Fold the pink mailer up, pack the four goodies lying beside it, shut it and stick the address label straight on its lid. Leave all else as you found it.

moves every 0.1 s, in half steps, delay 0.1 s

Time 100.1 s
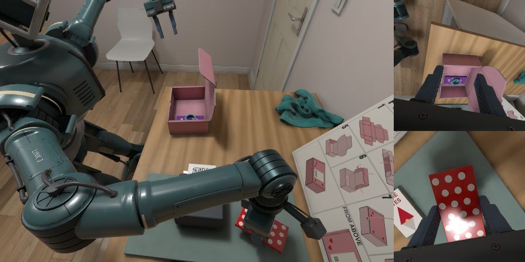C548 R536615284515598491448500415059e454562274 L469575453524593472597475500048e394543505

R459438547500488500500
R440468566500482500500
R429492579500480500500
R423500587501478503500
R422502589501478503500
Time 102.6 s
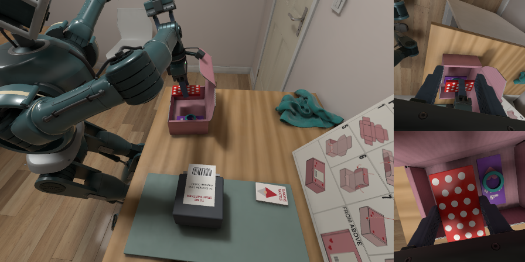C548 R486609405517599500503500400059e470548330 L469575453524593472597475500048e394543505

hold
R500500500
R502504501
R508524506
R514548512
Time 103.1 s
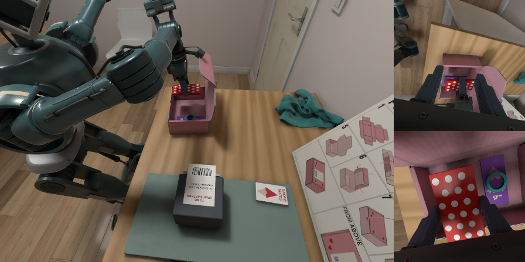C548 R487610405518598501502500400059e470549331 L469575453524593472597475500048e394543505

R511564510
R504568504
R502564501
R500558500
R498542499
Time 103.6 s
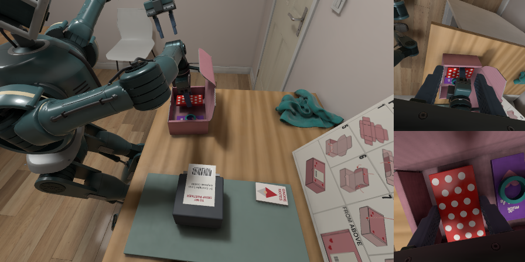C548 R488627407517599500502500400059e473558334 L469575453524593472597475500048e394543505

R498526499
R500510500
hold
hold
R500500500500500500513
R498492499
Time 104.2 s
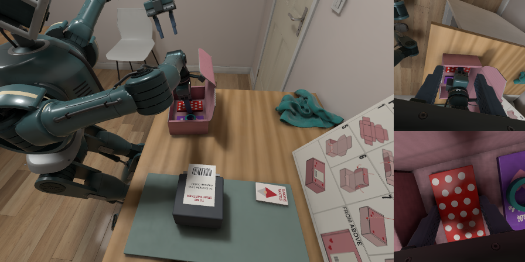C548 R488632407517599501502500400059e473559334 L469575453524593472597475500048e394543505

R491468500e494474499
R484440501
R476418499
R473410491
R478420462
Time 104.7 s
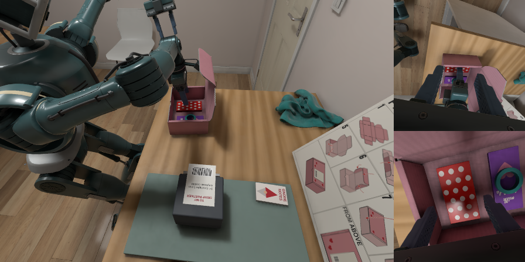C548 R483615406518598501503500400072e470549332 L469575453524593472597475500048e394543505

R484440429500504500500
R493468403
R497486389499504502500
R500494384499506502500e476500392
R502496385e467504392
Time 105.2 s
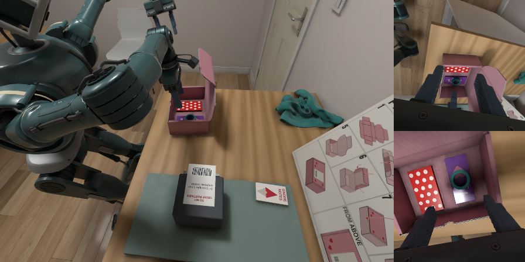C548 R481606380518598500499500400072e466545305 L469575453524593472597475500048e394543505

R500496384499504502500e460514393
R502498383499506502500e454522395
R512496385498506499500e450528403
R527496388497506501500e449532414
R549496397497506501500e456530436
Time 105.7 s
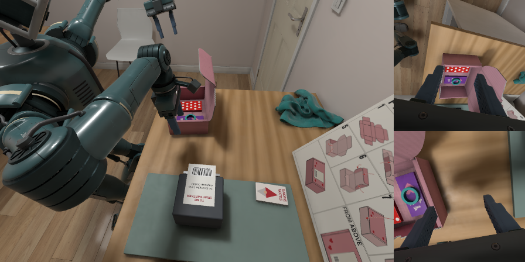C548 R484605348517598499494500400072e453552277 L469575453524593472597475500048e394543505

R570496412498506499500e471524459
R585498428e489518481
R597500439499504502500e506510501
R604498444499506502500e517504515
R605498447498506499500e522502522
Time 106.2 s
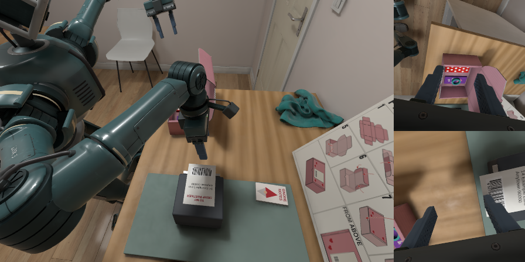C548 R508604329516599499489500401072e451556273 L469575453524593472597475500048e394543505

R602498448499504497500e528498529
R605498447499504497500e533498537
R604498449499504497500
R600502452498504499500
R594516455498506499500
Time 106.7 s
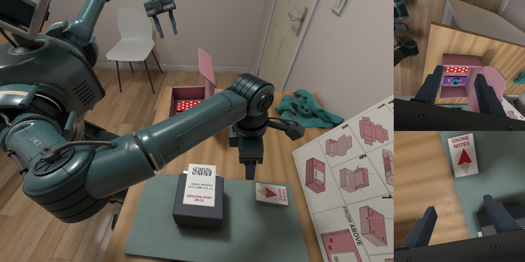C548 R536604314516599498485500401072e460557284 L469575453524593472597475500048e394543505

R584532461
R556546477499502497500
R526552493
R509534500
hold
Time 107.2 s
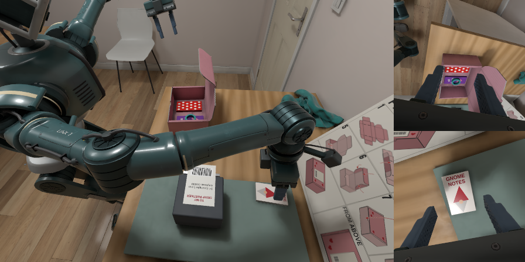C548 R549614308517599497483500401072e467563293 L469575453524593472597475500048e394543505

hold
hold
hold
R504526500500500500497
R507552499
R506562501500498500497
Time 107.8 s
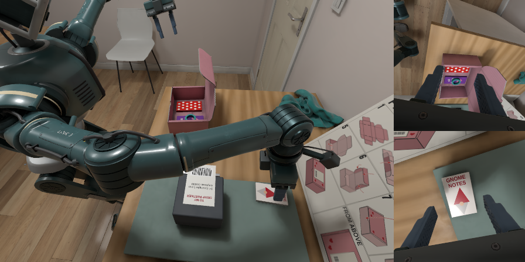C548 R550618308517599497483500401069e468566293 L469575453524593472597475500048e394543505

R504554502
R500542500500500500497
R501528498
R500514500500500500497
hold
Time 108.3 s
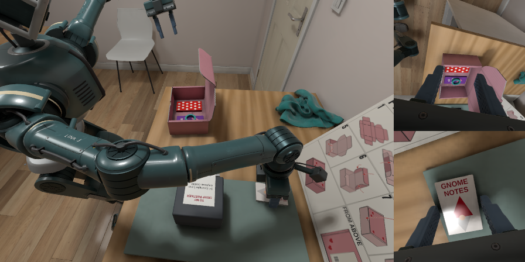C548 R550630308517599497484500401060e468570293 L469575453524593472597475500048e394543505

R500500500500500500497
hold
R500500500500500500497
hold
R500500500500500500497
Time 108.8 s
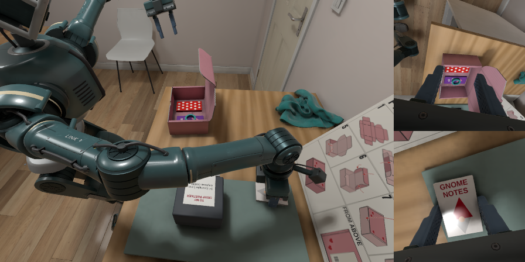C548 R550630308517599497484500401055e468570293 L469575453524593472597475500048e394543505

hold
R500494500
R500468500
R500440500
R499418502
R496408504
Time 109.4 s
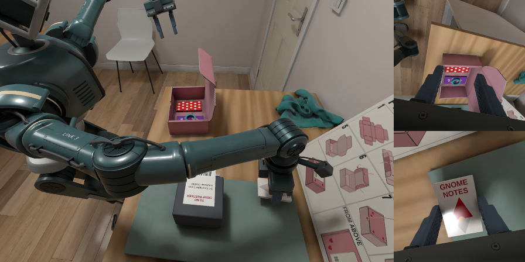C548 R550618308517599497484500401055e468566294 L469575453524593472597475500048e394543505

R476414513500498500500
R453432523500496500500
R429464534500496500500e461470445
R412490546500494500500e455482437
R403502552500492500500e457492443
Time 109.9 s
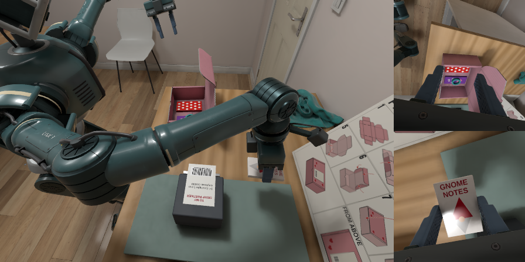C548 R535604316518598497487500401055e460557283 L469575453524593472597475500048e394543505

R400502553502492501500e461498452
R400502553502494501500e466498461
R400502553501494503500
R400504553501492503500
R399502555502492501500
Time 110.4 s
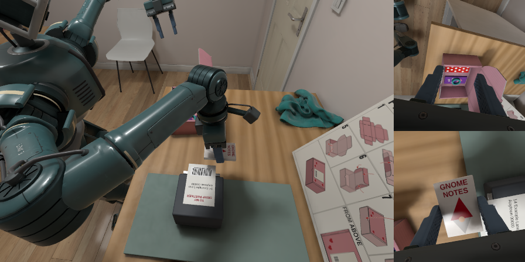C548 R508604330518598498495499400055e451557273 L469575453524593472597475500048e394543505

R401502560502492501500
R409502566501492503500e501484507
R427506580501494503500e520474532
R446508596501496503500e539470555
R470508610e554470580
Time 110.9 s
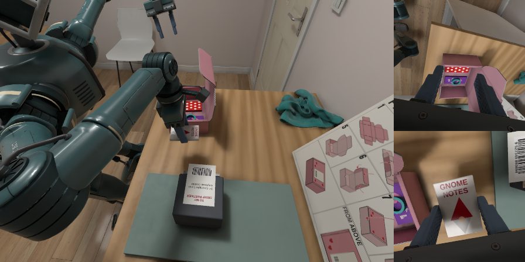C548 R485605350518598500500499400055e454552278 L469575453524593472597475500048e394543505

R490508614502498501500e554472594
R502508613
R506508614
R508508614
R509508612500498500500e526494609
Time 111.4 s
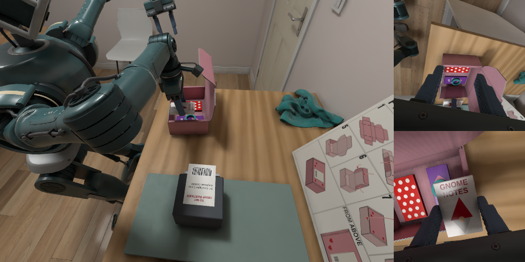C548 R485607381517599500501500400055e467547307 L469575453524593472597475500048e394543505

R507508606e517496605
R508506600e512504597
R506504577503498499500e506506572
R504504547
R504502520
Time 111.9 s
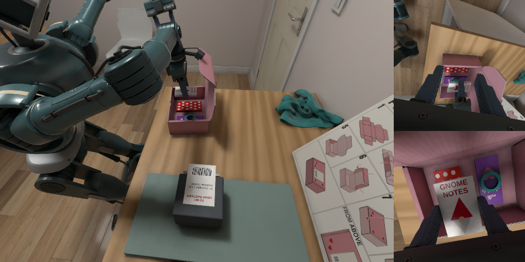C548 R486609404517599500503500400055e470547330 L469575453524593472597475500048e394543505

R502500505
R502500501
hold
R502502501
R508518506
R516538512
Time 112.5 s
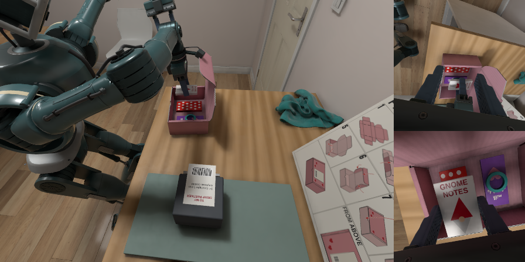C548 R487611406517598501503500400055e470548331 L469575453524593472597475500048e394543505

R513554511
R504562504
R500560500
R500552500
R500538500
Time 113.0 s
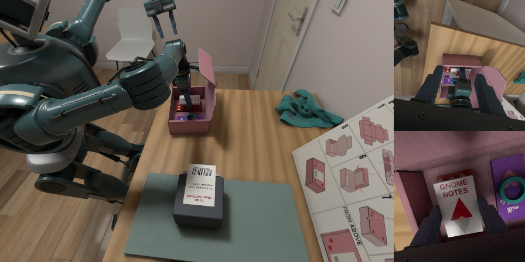C548 R489626407517599501503500400055e473556334 L469575453524593472597475500048e394543505

R498524499
R500510500
R500504500
hold
hold
R500498500500500500512
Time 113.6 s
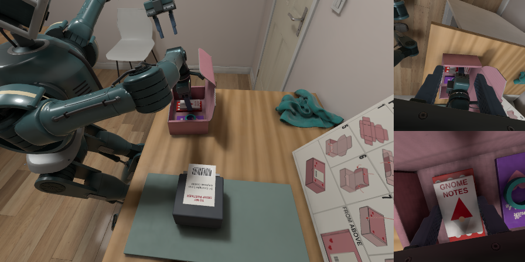C548 R488629407517599501503500400055e473558334 L469575453524593472597475500048e394543505

R498492499
R491468500
R482442500
R474422498e485452490
R470414489500504500500
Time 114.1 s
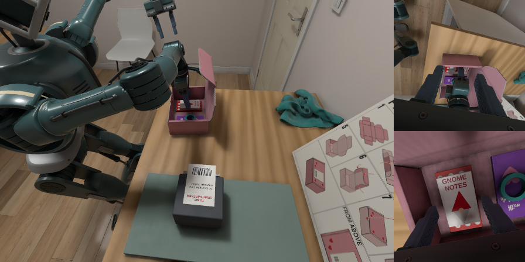C548 R486620407517599501503500400067e471551333 L469575453524593472597475500048e394543505

R474424462504516504500
R478438436508528511497
R483456418509534513500
R487468409509538513497
R488472407509538513500e477496399
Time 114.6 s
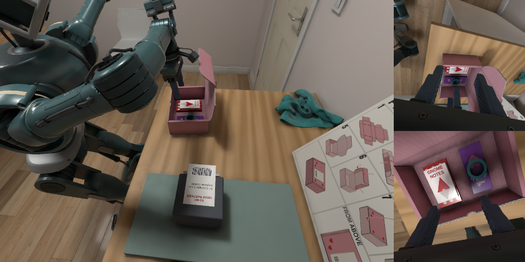C548 R479603391511599503481505402061e467544312 L469575453524593472597475500048e394543505

R488474407509538513497e469500400
R487474404509538513500e463506399
R489474405509538513497e458512405
R498472410511542514500e454516412
R511470420510544516500
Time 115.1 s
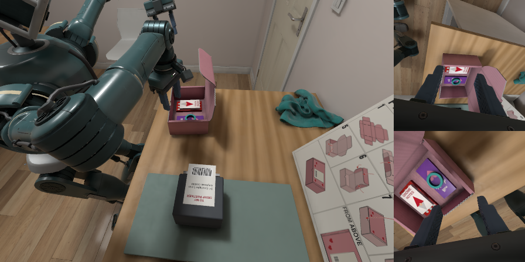C548 R476595366501599511446510417055e456547285 L469575453524593472597475500048e394543505

R531474446512548517500
R548478475512550517500
R564482496512550517500
R576480504512550517497
R577480507513550515500
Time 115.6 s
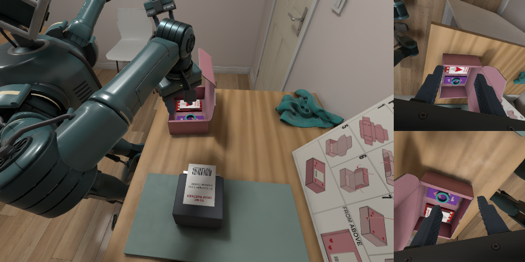C548 R489588356493597524412506452055e455550281 L469575453524593472597475500048e394543505

R576480509513550515500e514492525
R574480508513550515500
R574480508513550513500
R562486506510540512500
R547488505507530508500
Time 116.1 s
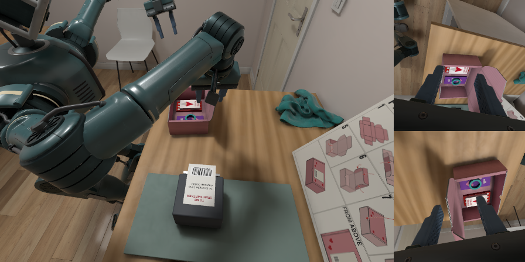C548 R510583359493592539400494497052e460549289 L469575453524593472597475500048e394543505

R525494504504516504500
R506498501
hold
hold
B499501499
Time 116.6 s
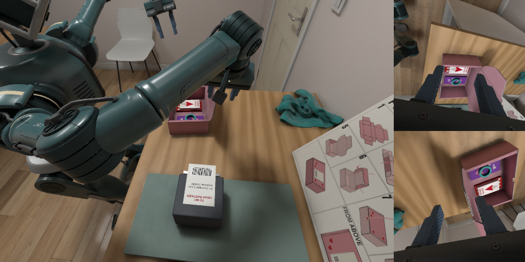C548 R514581359494591542401490507052e461549290 L469575453524593472597475500048e394543505

B493505491
B482513477
B472522463
B466527454
B465527454
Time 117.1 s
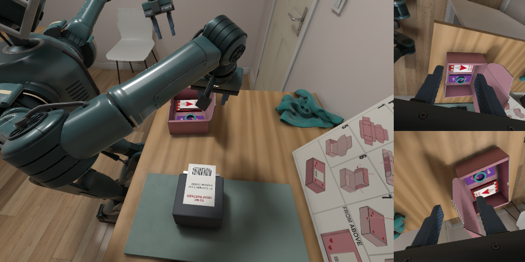C548 R502582353498591542402490516052e439549288 L465575450521593470596475492048e394543509

B471522462
B481514475
B493506490
hold
hold
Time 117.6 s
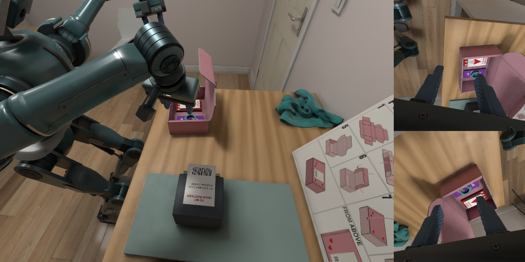C548 R486581347502591542404491526052e421549288 L459575447518593468595475482048e394543512

hold
hold
hold
R502500501 L504500500
R512502504 L519504498497494505500
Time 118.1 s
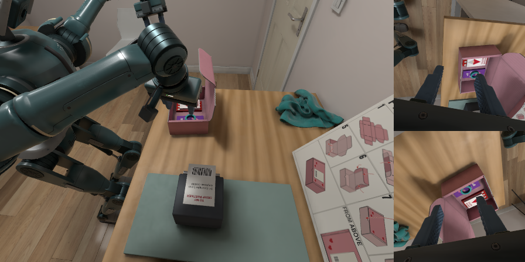C548 R486581347502591542404490525052e421549288 L459575447518593468595475482048e395543512

R522506509 L537510494495486511503
R533510514 L556516490493480514500
R541508516 L570516490492474516500
R540508518 L574516490491472518500
R537510521 L574518490490472520500e555494452
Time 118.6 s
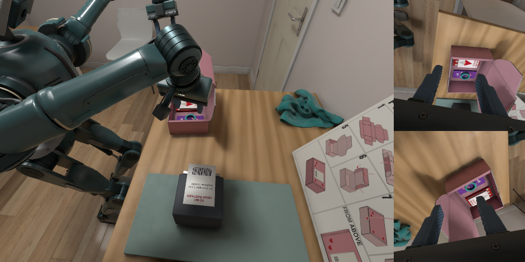C548 R495583350502591542404490525052e428550297 L473578445513593465599487501051e407542504

R534510521 L574518490490474520500
R531508522 L575516488491472518500
R530508521 L572516485492474516500
R527512522 L568516480493476514500
R519516521 L562516475496484509500
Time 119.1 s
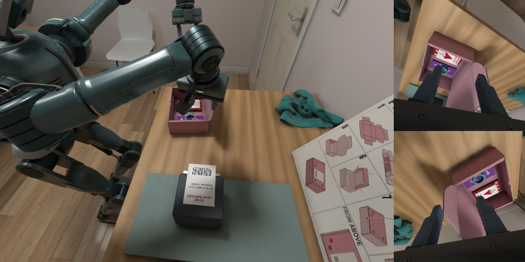C548 R503586356502591542404490525052e434552308 L494583441505591459596506526051e423545488

R512520517 L552514472
R505522512 L541518471
R502522510 L529524472
R500518509 L516528477
R501514507 L506530483
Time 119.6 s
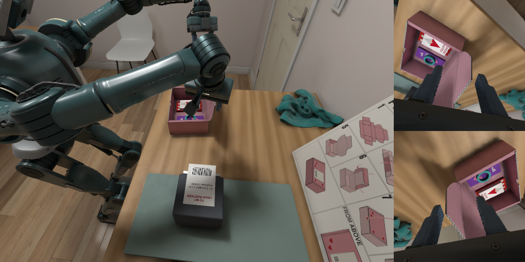C548 R506591360502591542404490525052e436554310 L505588433504591458595510530051e431550476

R499512506 L501526489
R499512506 L501520494
R501506503 L500510496
hold
hold
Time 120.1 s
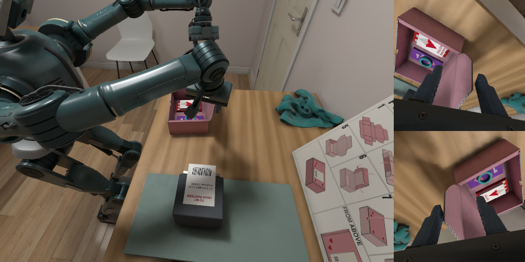C548 R506594361502591542404490525052e436555310 L506594431504591458595509530051e432551476

R500500500501500498460 L500498500500500500460
R500500500501500498460 L500500500500500500460
R500498500500500500460 L500500500500500500460
R500498500500500500460 L500500500500500500464
hold
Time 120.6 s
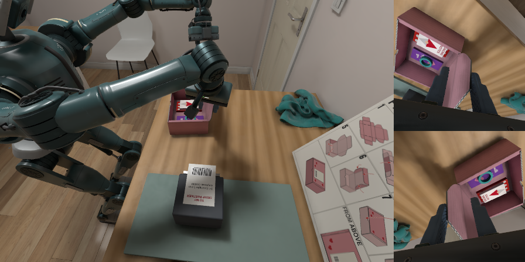C548 R506594361503590543404491525027e436555309 L506594431505591458595509530023e432551476

L500500500
hold
hold
hold
R501502498
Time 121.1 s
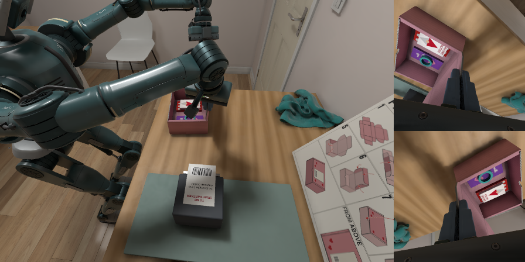C548 R506594362502590543404491525002e436555309 L505593431504590458595509529002e432551476

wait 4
R496502498498508499500 L499502502500494500500
R491500500496518498500 L497502501503488499500
R484500501496530496500 L489502499504474497500e475472528
R480500504495542493500e468468457 L482502496504460496500
R479500507495548493500e466462465 L479502494504450493500
